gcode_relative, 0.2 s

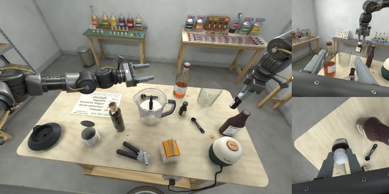R 609 -458 206, 2 2 -100, -93 38 -1, 30. L 621 33 317, 36 -93 -4, -92 -35 -19, 68. Base. Head 5 49. Camera 129 6 692, 66 6 -75, 9 -100 0

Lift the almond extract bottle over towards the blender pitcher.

T1 G91 G1 X-7.4 Y23.0 Z44.9 A1.1 B-0.5 C-5.4 S22.8
T2 G91 G1 X0.1 Y-0.2 Z-0.3
